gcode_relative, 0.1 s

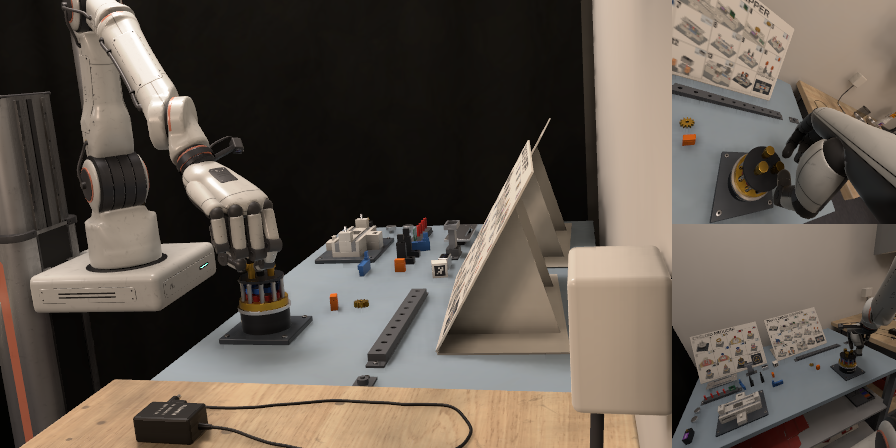R 463 -302 114, 4 -2 -100, 84 -54 5, 9, tips 18 43 156, 25 85 156, 9 62 105, -14 58 94, -30 56 84. Base. Camera 939 -1483 424, -26 95 -19, 96 25 -9

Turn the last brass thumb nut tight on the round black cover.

G91 G1 X-6.2 Y7.1 Z-1.3 A0.0 B0.0 C0.0 S4.1
M100 (thumb) 1.6 1.2 -1.0
